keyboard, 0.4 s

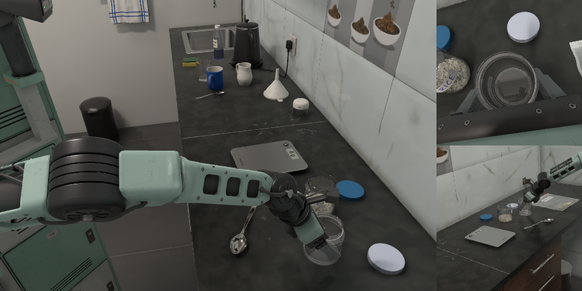R 221 610 503, 60 79 11, 17 0 -99, 84. Camera 659, -2 56 83, 100 4 0

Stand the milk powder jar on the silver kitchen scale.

> a19 r40 w12 q1 x3
